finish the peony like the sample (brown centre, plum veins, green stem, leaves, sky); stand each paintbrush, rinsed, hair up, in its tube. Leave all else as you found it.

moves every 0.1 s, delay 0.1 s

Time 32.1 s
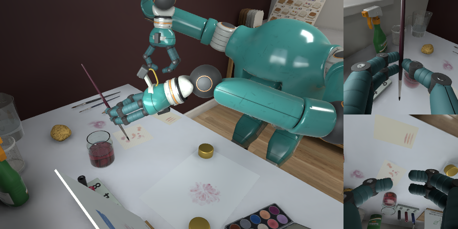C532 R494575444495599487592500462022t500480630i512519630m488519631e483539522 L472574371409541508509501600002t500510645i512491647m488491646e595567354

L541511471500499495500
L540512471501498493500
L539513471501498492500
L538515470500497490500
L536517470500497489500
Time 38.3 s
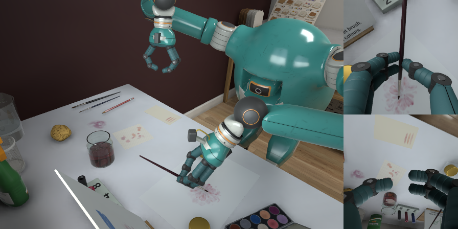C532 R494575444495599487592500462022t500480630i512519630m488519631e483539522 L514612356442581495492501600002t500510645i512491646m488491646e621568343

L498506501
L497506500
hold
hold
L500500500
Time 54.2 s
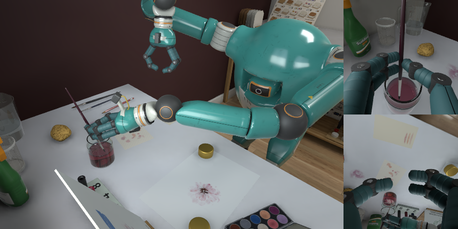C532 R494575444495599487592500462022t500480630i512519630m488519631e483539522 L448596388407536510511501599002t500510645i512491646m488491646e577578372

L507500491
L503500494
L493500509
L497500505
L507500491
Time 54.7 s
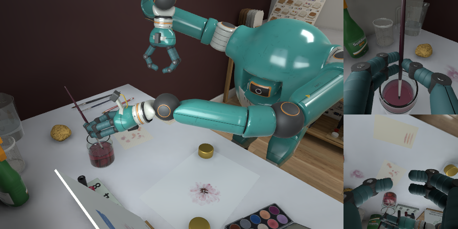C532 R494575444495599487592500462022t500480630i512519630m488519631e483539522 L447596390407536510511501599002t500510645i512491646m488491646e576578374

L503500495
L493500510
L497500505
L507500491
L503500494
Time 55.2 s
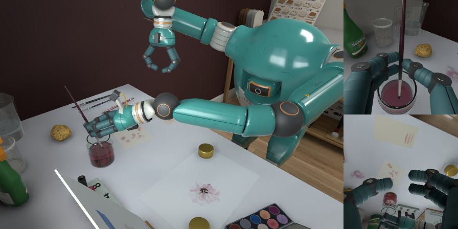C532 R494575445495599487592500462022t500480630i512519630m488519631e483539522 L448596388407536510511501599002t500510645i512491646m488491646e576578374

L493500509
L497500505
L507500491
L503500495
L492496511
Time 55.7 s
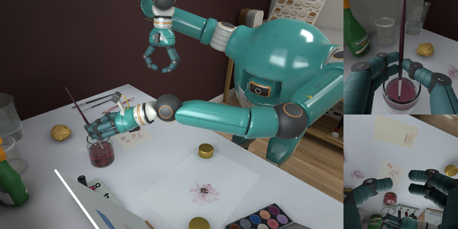C532 R494575444495599487592500462022t500480630i512519630m488519631e483539522 L449596387407536510511501599002t500510645i512491646m488491646e577578372

L492476512
L499454502
L507444493
L514448491
L528466487500500499500
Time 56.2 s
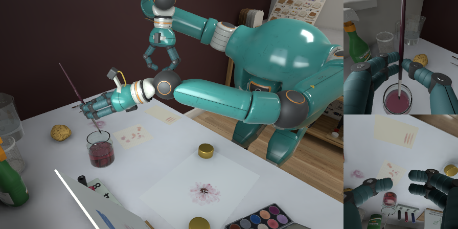C532 R494575444495599487592500462022t500480630i512519630m488519631e483539522 L448578388407536510511501599002t500510645i512491646m488491646e575570373

L542485483500499498500
L550501479501499497500
L551507479501500497500
L551510480500500498500e546503469
L551510481500500498500
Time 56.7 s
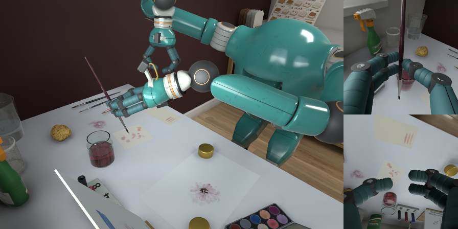C532 R494575444495599487592500462022t500480630i512519630m488519631e483539522 L471573379408539509510500600002t500510645i512491646m488491646e593567356

L552511480500500497500
L551510480500500496500
L550511480500499495500
L549512480501498494500
L547513480501498492500
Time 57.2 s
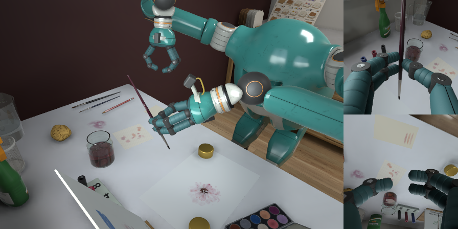C532 R494575444495599487592500462022t500480630i512519630m488519631e483539522 L499578368411545507508500600002t500510645i512491646m488491646e619567344

L545514480500498491500
L544515480500498490500
L543516480500497489500e536484500
L544518479500496488500
L543518479500496487500
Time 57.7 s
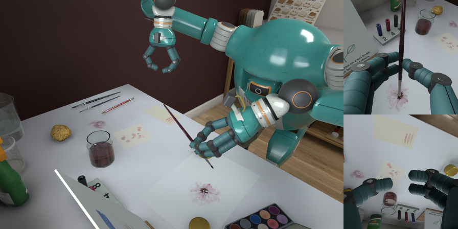C532 R494575444495599487592500462022t500480630i512519630m488519631e483539522 L523587356420560503502499600002t500510645i512491646m488491646e642562341

L543520479500496487500
L542521479500496488500i500510496m500512494
L541525480500496488500
L538529482500496488500
L529528486500497491500
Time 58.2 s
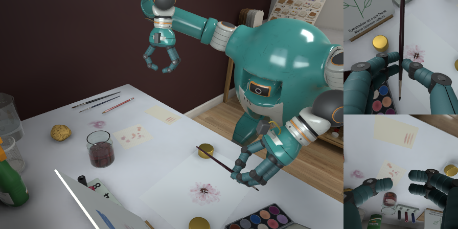C532 R494575444495599487592500462022t500480630i512519630m488519631e483539522 L546599345435576497495499600002t500510645i512491647m488491646e658556344

L519521490500498494500
L509512495
L503504498
hold
hold
L502506497499500499500
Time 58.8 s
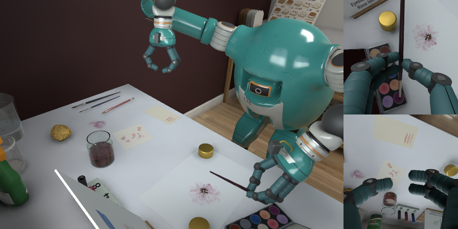C532 R494575444495599487592500462022t500480630i512519630m488519631e483539522 L554607341441581495492500600002t500510645i512491647m488491646e663556345

L503512494
L501512496499500500500
L498509499
L497504507
L497501510
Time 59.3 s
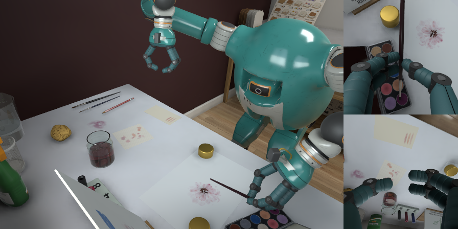C532 R494575444495599487592500462022t500480630i512519630m488519631e483539522 L554611340441581494492501600002t500510645i512491647m488491646e663557345

L499500501
L500500492
L499500498
L498500508
L499500502
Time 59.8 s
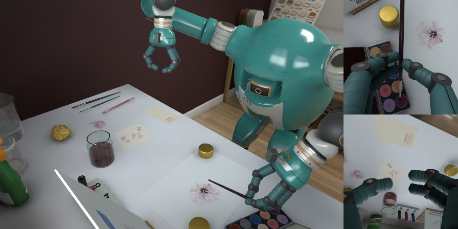C532 R494575444495599487592500462022t500480630i512519630m488519631e483539522 L553612341441581494492501600002t500510645i512491647m488491646e662558345

L500499492
L499500497
L498500508
L498500505e498497500
L500499495
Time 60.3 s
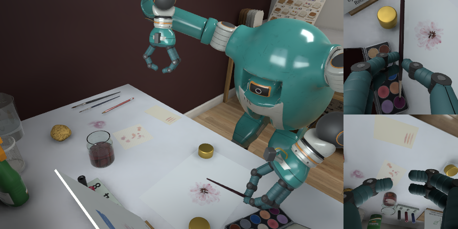C532 R494575444495599487592500462022t500480630i512519630m488519631e483539522 L553612342441581494492501600002t500510645i512491647m488491646e662558345

L502495493
L500491498
L481488506
L460490513
L449495515
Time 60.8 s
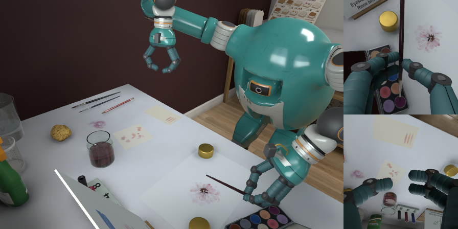C532 R494575444495599487592500462022t500480630i512519630m488519631e483538522 L550608341441581494492501600002t500510645i512491647m488491646e659557344

L447499515e445514494
L449504515e447512498
L453508514
L466513511
L479514507
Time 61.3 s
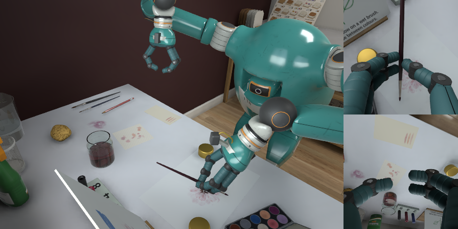C532 R494575444495599487592500462022t500480630i512519630m488519631e483539522 L523609350442581495492501600002t500510645i512491647m488491646e631565342

L489512502
L495508500
L498505500
hold
L500500500i500511495m500511495
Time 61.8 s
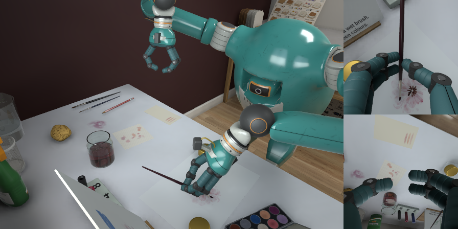C532 R494575444495599487592500462022t500480630i512519630m488519631e483539522 L516614351442581494492501600002t500510645i512491647m488491646e625569343

hold
hold
L500500499500501501500
hold
L498500502
L495499506501500500500
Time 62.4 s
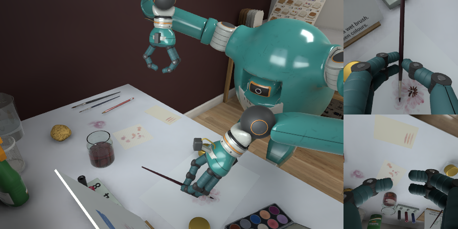C532 R494575444495599487592500462022t500480630i512519630m488519631e483539522 L516614351441580495493501600002t500510645i512491647m488491646e625569343

L494500508
L495499507
L498497505
L501495501
L499495493
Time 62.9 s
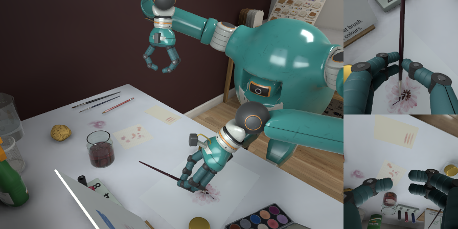C532 R494575444495599487592500462022t500480630i512519630m488519631e483539522 L514613354441580495493501600002t500510645i512491646m488491646e623569343

L495497486
L494500486
L495502490
L496504494
L497505498
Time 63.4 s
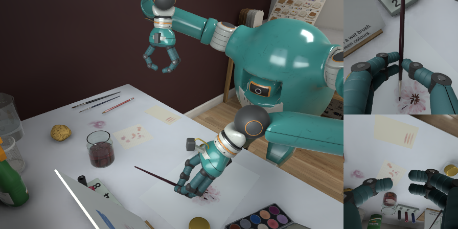C532 R494575444495599487592500462022t500480630i512519630m488519631e483539522 L512613349441581496493500600002t500510645i512491646m488491646e622569343

L498504504
L498502508
L498501510
L499499510
L501497507
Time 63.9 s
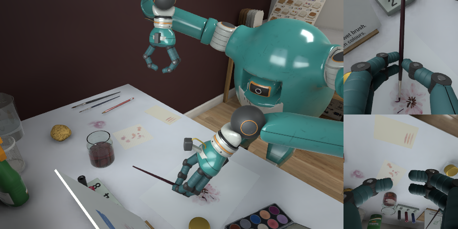C532 R494575444495599487592500462022t500480630i512519630m488519631e483539522 L511614352441580495493500600002t500510645i512491646m488491646e620570344

L502495503
L497496501
L490498502
L489503502
L493505499
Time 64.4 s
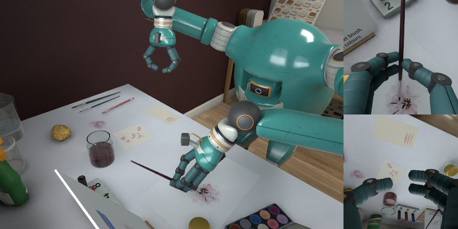C532 R494575444495599487592500462022t500480630i512519630m488519631e483539522 L509612354441580495493500600002t500510645i512491646m488491646e618570344

L495504496
L495501493
L494500492
L494500492
L497497495
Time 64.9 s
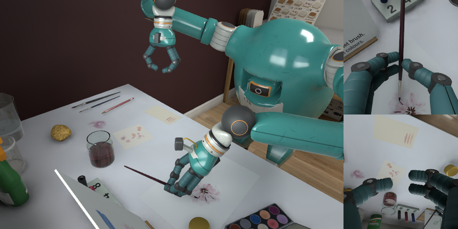C532 R494575444495599487592500462022t500480630i512519630m488519631e483539522 L506614351441581495493500600002t500510645i512491646m488491646e615571345

L501494499
L504495508
L504497516
L502500516
L501502511
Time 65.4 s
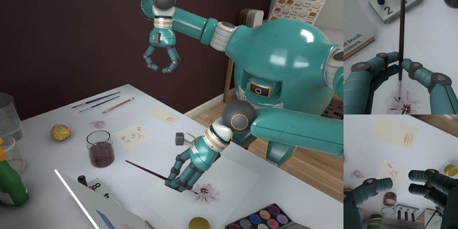C532 R494575444495599487592500462022t500480630i512519630m488519631e483539522 L506612354441580495493501600002t500510645i512491646m488491646e615570345

L499505506
L496506501
L490504499
L486501497
L491497498
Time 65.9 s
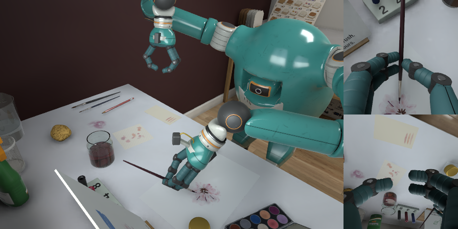C532 R494575444495599487592500462022t500480630i512519630m488519631e483539522 L504614356441581495493500600002t500510645i512491646m488491646e613571346

L500494500
L508494505
L511496509e510494496
L510500510
L507502508
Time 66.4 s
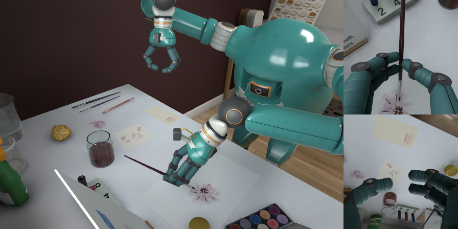C532 R494575444495599487592500462022t500480630i512519630m488519631e483539522 L505612358441580495493501600002t500510645i512491646m488491646e613570346

L503505504
L498506501
L493504501
L491502502
L490500501
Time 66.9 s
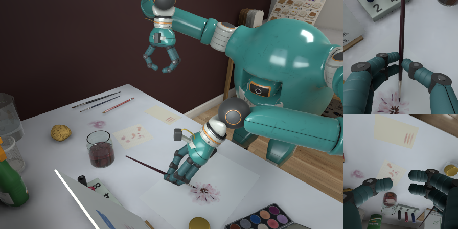C532 R494575444495599487592500462022t500480630i512519630m488519631e483539522 L505614360441580495493500600002t500510645i512491646m488491646e613570346

L490499501
L495497501
L503493500
L518485494
L532480488
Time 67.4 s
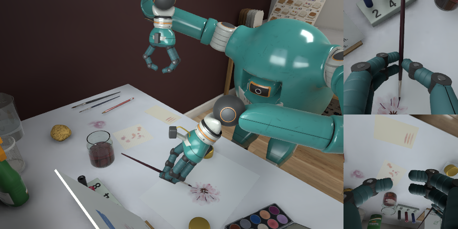C532 R494575444495599487592500462022t500480630i512519630m488519631e483539522 L503612360441580495493500600002t500510645i512491646m488491646e611570347

L542485484
L545494484i500512495m500510496
L546499483
L546500483
L546500483
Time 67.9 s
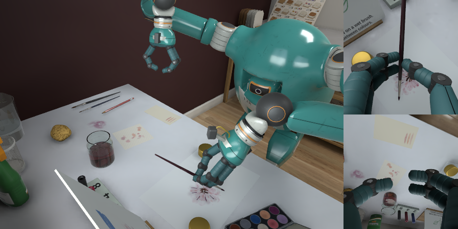C532 R494575444495599487592500462022t500480630i512519630m488519631e483539522 L526607351441580495493501600002t500510645i512491646m488491646e632565342

L545500483
L544500483e546483506
L543500484e544482509
L533500488e534484509
L521500492
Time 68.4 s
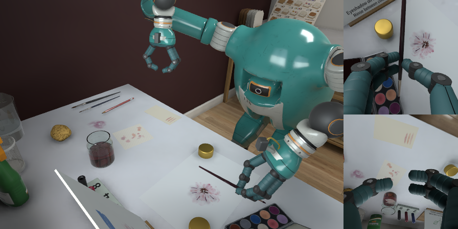C532 R494575444495599487592500462022t500480630i512519630m488519631e483539522 L550607342441580495493501600002t500510645i512491646m488491646e658558344

L510500496
hold
hold
hold
L502507497499500500500
L504513495
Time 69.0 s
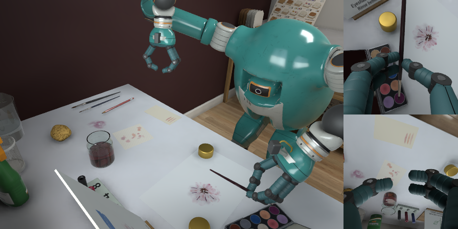C532 R494575444495599487592500462022t500480630i512519630m488519631e483539522 L553607341441580496493500600002t500510645i512491646m488491646e663555345

L502513496
L499509499500499499500
L497504507
L497501511
L499500502
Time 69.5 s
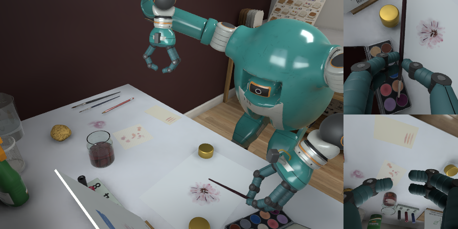C532 R494575444495599487592500462022t500480630i512519630m488519631e483539522 L554612341441581494492501600002t500510645i512491646m488491646e663557345

L500500491
L499500497
L498500507
L499500503
L500500492
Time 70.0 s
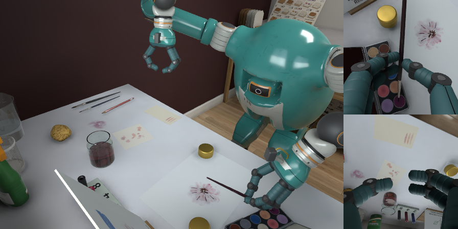C532 R494575444495599487592500462022t500480630i512519630m488519631e483539522 L553612342441581494492501600002t500510645i512491647m488491646e662557345

L499500497500500501500
L498500508
L499500505
L500499495
L502495493
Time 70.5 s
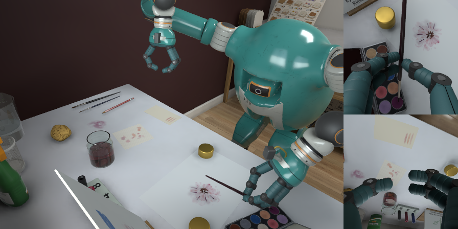C532 R494575444495599487592500462022t500480630i512519630m488519631e483539522 L553612342441580494492501600002t500510645i512491647m488491646e662557345

L500491499
L482488510
L462490519
L452495522
L450498524e448514493
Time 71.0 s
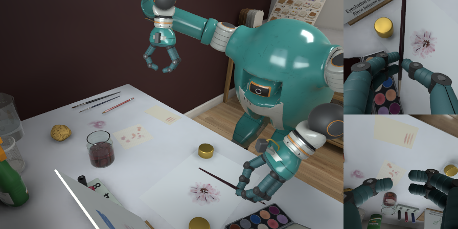C532 R494575444495599487592500462022t500480630i512519630m488519631e483539522 L545607344441580494492501600002t500510645i512491647m488491646e655559343

L451499524e445510498
L451500524e445509502
L453505523
L457511521
L467512515
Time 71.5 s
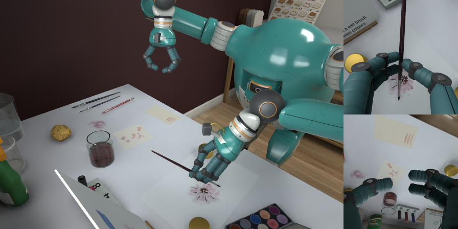C532 R494575444495599488592500462022t500480630i512519630m488519631e483539522 L519608357441581494492501600002t500510645i512491647m488491646e626566342

L479514510
L490511504
L495508501
hold
hold
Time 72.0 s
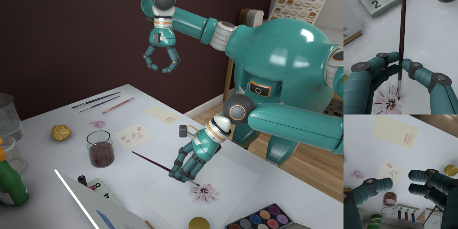C532 R494575444495599487592500462022t500480630i512519630m488519631e483539522 L508614362441580494492501600002t500510645i512491647m488491646e615570345

hold
hold
hold
L501501500
hold
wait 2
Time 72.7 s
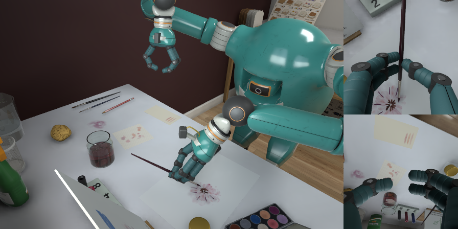C532 R494575444495599487592500462022t500480630i512519630m488519631e483539522 L509614362441580494492502600002t500510645i512491647m488491646e616571345

hold
L499500502501500500500
L497500504
L494500507
L493500508
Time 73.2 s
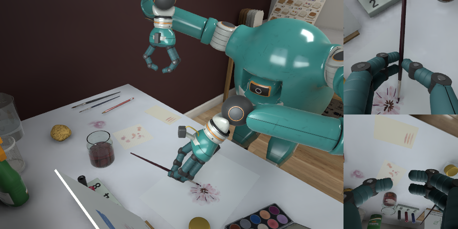C532 R494575444495599487592500462022t500480630i512519630m488519631e483539522 L508614363441580495492501600002t500510645i512491647m488491646e615571345

L494499507
L498497504
L504495502
L514495500
L522497500
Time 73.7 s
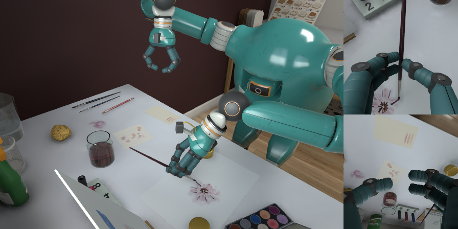C532 R494575444495599487592500462022t500480630i512519630m488519631e483539522 L507613366441580495492501600002t500510645i512491647m488491646e613571346

L521499500
L513502501
L504504500
L498506499500500499500
L495504497
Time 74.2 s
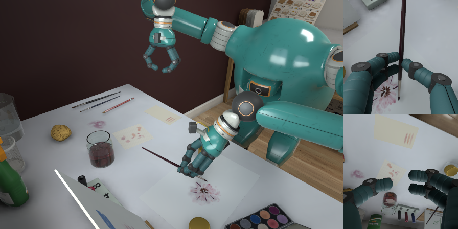C532 R494575444495599487592500462022t500480630i512519630m488519631e483539522 L514613366441580495492501600002t500510645i512491647m488491646e620570344

L494501494
L494500493
L495500493
L499497496
L504494498
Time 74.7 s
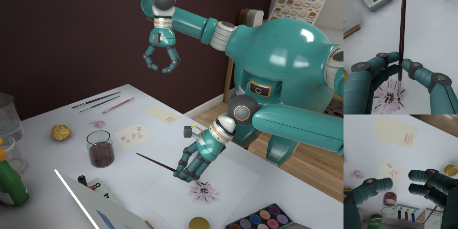C532 R494575444495599487592500462022t500480630i512519630m488519631e483539522 L512614363442581495492501600002t500510645i512491647m488491646e618571345

L513494499
L520497498
L518500498
L512502499
L504504500
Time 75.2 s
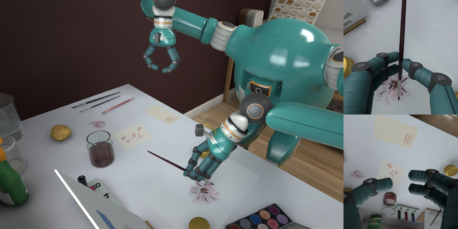C532 R494575444495599487592500462022t500480630i512519630m488519631e483539522 L519612362441581495492501600002t500510645i512491647m488491646e624569343

L498506499
L493505499
L490502499
L489500498
L490500497
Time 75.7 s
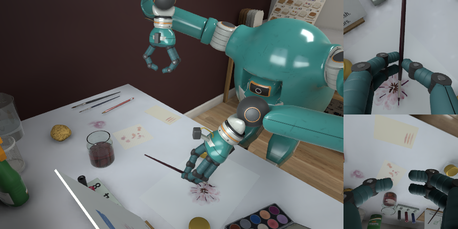C532 R494575444495599487592500462022t500480630i512519630m488519631e483539522 L516614362441581495492501600002t500510645i512491647m488491646e623570343

L495497498
L501494499
L508494495e510493497
L513497491
L512500490
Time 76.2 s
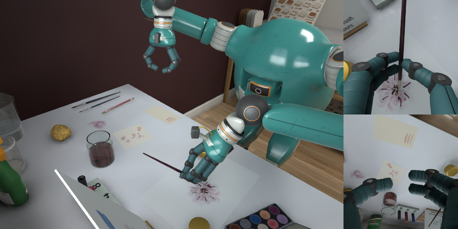C532 R494575444495599487592500462022t500480630i512519630m488519631e483539522 L517612359441581495492501600002t500510645i512491647m488491646e623569343

L508502493
L503505496
L498505499
L494504501
L492502502
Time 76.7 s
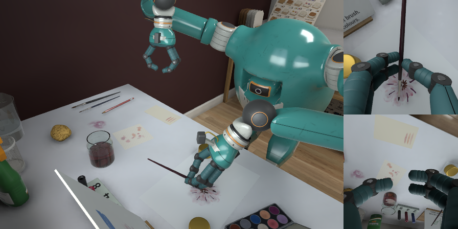C532 R494575444495599487592500462022t500480630i512519630m488519631e483539522 L519614357441581495492501600002t500510645i512491647m488491646e627569342

L491500502
L491499502
L496497501
L499493500
L492482499
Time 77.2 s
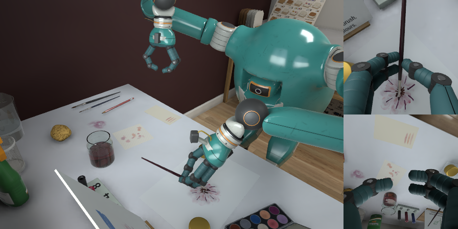C532 R494575444495599487592500462022t500480630i512519630m488519631e483539522 L515613358442581495492501600002t500510645i512491647m488491646e623570343

L482474499
L481477500
L487485500
L494492499
hold
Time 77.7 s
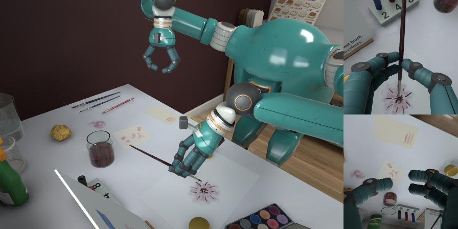C532 R494575444495599487592500462022t500480630i512519630m488519631e483539522 L508603357441581495492501600002t500510645i512491647m488491646e616566345

hold
hold
L490496504500500501500
L479491509
L466485514500501502500
L458482517500501502500
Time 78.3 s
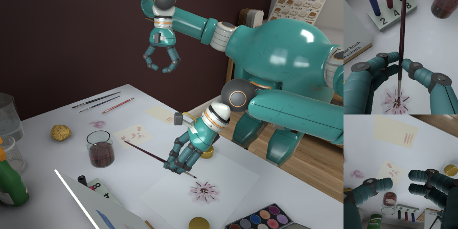C532 R494575444495599487592500462022t500480630i512519630m488519631e483539522 L504601359441580495492501600002t500510645i512491647m488491646e611565346

L454479519500501503500
L454478520500501504500
L456478520500502506500
L458477520500503508500
L461476519500503512500
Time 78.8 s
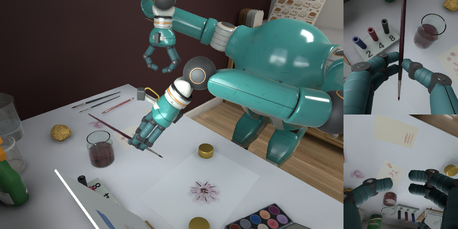C532 R494575444495599487592500462022t500480630i512519630m488519631e483539522 L480591370436577497495500600002t500510645i512491647m488491646e590561358

L463475520500504516500
L466475521500506520500
L467477521500507522500
L467486520501506521500
L467493519500505519500
